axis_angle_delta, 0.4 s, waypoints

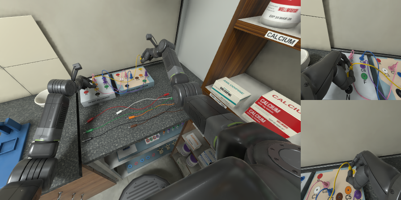R 754 -234 127, 22 64 -73, 95 -32 0, 2, tips 18 34 107, 18 58 108, 6 45 64, -10 43 56, -22 41 51. L 677 80 82, 27 -63 -73, -92 -39 0, 2, tips 17 -35 106, 19 -58 107, 6 -45 64, -10 -43 56, -22 -42 51. Base. Camera 73 -30 531, 61 -25 -75, -37 -93 1

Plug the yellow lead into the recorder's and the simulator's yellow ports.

right position: 1.5 -0.1 -0.1; rotation: -0.04 -0.09 -1.00 13.0; gripper: 0.0; thumb: 0.1 0.6 -0.3; index: 0.1 -0.4 -0.2; middle: 0.0 0.0 0.0; ring: -0.1 0.0 0.0; little: 0.0 0.0 0.0
left position: 0.0 0.3 -0.6; rotation: 0.99 0.13 0.00 4.3; gripper: 0.0; thumb: 0.1 -0.4 -0.2; index: 0.1 0.4 -0.2; middle: 0.0 0.0 0.0; ring: 0.0 0.1 0.0; little: 0.0 0.1 0.0
base: 0.0 0.0 0.0
